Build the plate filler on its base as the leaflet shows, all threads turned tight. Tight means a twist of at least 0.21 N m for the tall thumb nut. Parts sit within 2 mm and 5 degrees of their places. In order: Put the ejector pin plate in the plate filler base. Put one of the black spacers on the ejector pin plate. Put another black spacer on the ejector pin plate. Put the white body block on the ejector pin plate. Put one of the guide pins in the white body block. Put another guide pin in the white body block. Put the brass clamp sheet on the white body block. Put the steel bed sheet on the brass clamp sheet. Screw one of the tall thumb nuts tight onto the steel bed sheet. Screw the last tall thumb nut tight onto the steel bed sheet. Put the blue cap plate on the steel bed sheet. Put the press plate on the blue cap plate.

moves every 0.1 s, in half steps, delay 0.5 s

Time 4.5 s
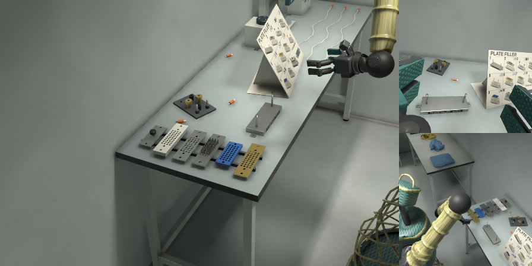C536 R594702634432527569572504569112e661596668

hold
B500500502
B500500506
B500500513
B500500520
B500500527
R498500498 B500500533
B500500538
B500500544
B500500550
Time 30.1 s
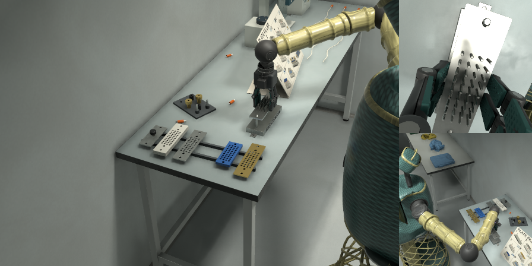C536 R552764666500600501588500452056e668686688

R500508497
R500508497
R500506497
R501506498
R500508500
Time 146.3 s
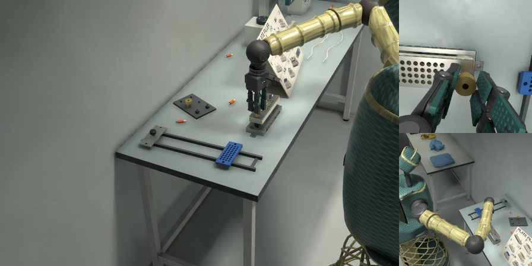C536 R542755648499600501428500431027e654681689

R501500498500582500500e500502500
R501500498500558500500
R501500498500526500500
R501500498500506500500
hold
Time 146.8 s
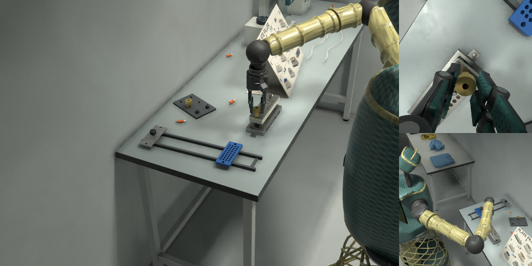C536 R542755648500600501402500518027e654681689

R501500498500498500510
R501500498500480500500
R500500500500448500500
R498498499500422500500e502504501
R500498497500408500500
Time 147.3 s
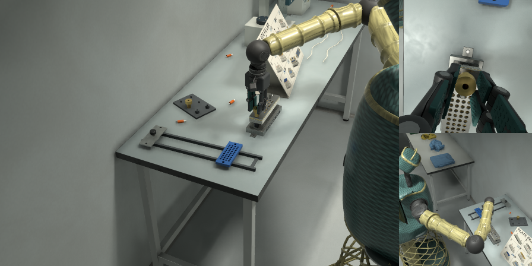C536 R542755648500600500418500558027e654681689

R501500498500402500500
R498498499500402500500e502504501
R498500499500402500500
R500500500500402500500
R500498500500400500500e500502500
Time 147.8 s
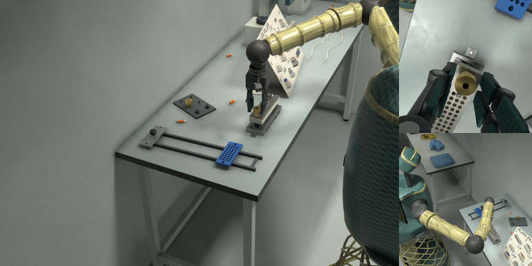C536 R542755648500600500404500527037e654681689

R500498497500400500500
R500500497500400500500
R498500499500400500500e502504501
R498498499502402501500
R500500500502402501500
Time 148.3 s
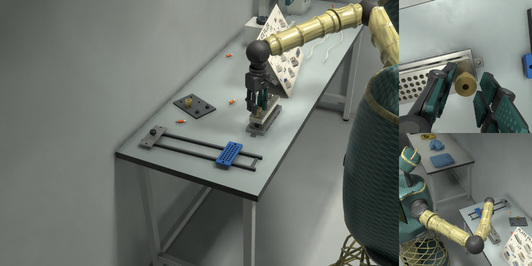C536 R542755648500600500427500432037e654681689

R501500498501400498500e502500501
R501498498501400498500
R498500499500400500500e502508501
R498500499500400500500
R500500500500402500500
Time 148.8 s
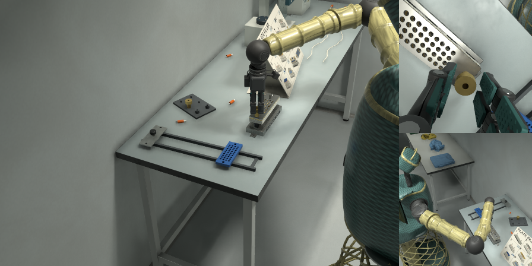C536 R542755648499600500502500400037e654682689

R498498499500402500500e500500500
R501500498500400500500
R501500498500400500500
R500498500500402500500e500504500
R500500497500402500500
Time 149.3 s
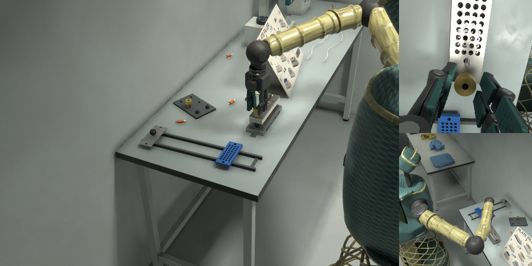C536 R542755648500600500582500443037e654682689

R500500497500400500500
R498498499500400500500e502502501
R500498500500402500500
R500500500500406500500
R498498499500414500500e502504501
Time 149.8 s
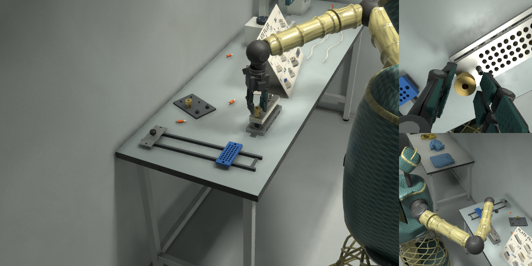C536 R542755648500600500595500532037e654682689

R500498497500450500484
R501500498500512500500
R500500500500564500500
R501500498500590500500e498498499
R500500497500598500500
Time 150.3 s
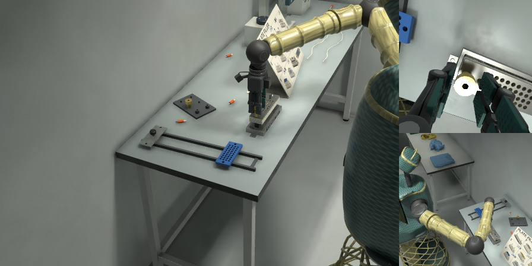C536 R542755648500600500531500595037e654682689

R501500498500600500500e500502500
R501500498500600500500
R500500500500598500500e500502500
R500500500500598500500
R500500500500600500500
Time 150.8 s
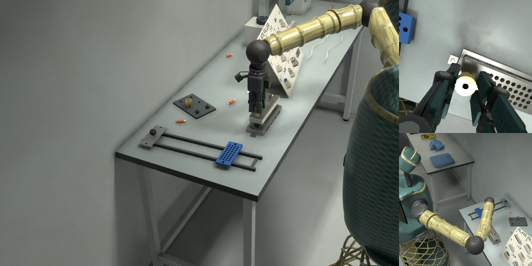C536 R542755648500600500548500588027e654683689

R500500500500600500500e500500500
R501500498500600500500
R501500498500600500500e500502500
R500500500500598500500
R501500498500598500500
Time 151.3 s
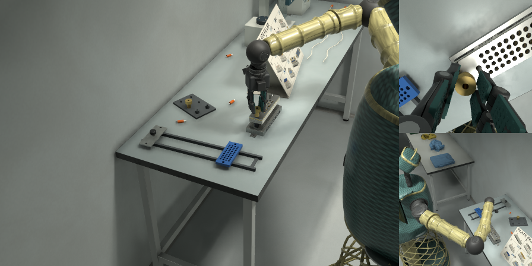C536 R542755648499600500599501513027e654682689

R501500498500600500500e498498499
R501500498500600500500
R501500498500598500500e496504499
R501500498500598500500
R501500498500600500500
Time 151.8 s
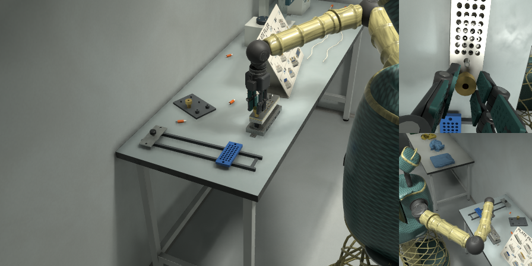C536 R542755648499600500569501428027e654682689

R501500498498600499500e496502499
R501500498498600499500
R501500498500600500500
R501500498500600500500e500502500
R501500498500598500500
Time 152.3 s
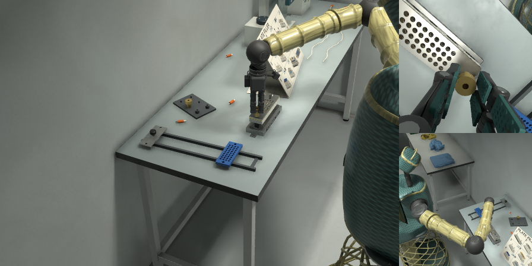C536 R542755648499600501483501401027e654682689

R501500498500598500500
R501500498500600500500e500500500
R501500498500598500500
R501500498500588500500
R501500498500570500500e500504500
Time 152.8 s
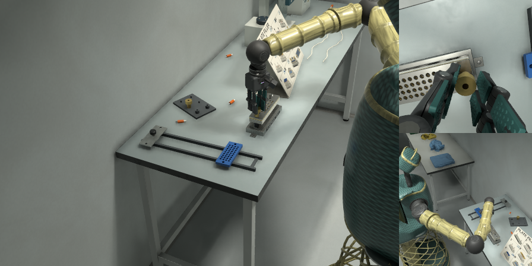C536 R542755648500600501410500456027e654681689

R501500498500538500500
R501500498500512500500
hold
hold
R501500498500466500510
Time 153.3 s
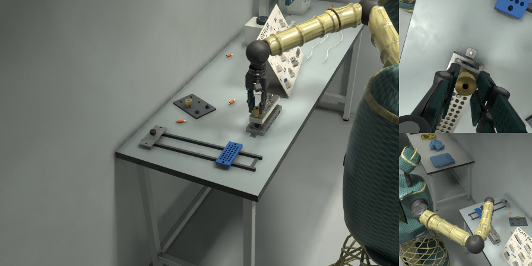C536 R542755648500600501410500543027e653680689

R501500498500434500500
R498500499500414500500
R498498499500404500500e502506501
R498498499500400500500
R500500500500402500500
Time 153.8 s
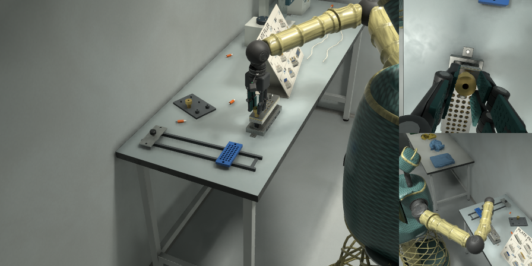C536 R542755648500600501417500556027e654681689

R500500500500402500500e500504500
R500498497500400500500
R500500497500400500500
R500500500500400500500e500502500
R500498500500400500500
